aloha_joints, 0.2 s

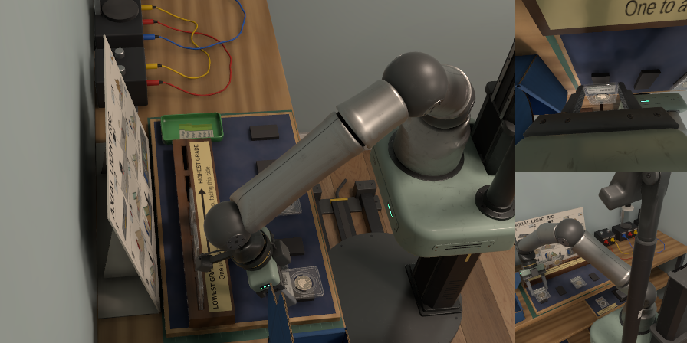R joints -52 43 -27 88 31 83 13, 410 320 877, -49 -1 -87, 3 -100 0, 62. Torso joints 447. Camera 642 1015 2043, -15 -63 -76, -99 14 7
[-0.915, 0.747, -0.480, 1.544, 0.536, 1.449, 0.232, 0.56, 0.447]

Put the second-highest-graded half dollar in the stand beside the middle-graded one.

[-0.914, 0.744, -0.480, 1.541, 0.534, 1.456, 0.235, 0.47, 0.447]
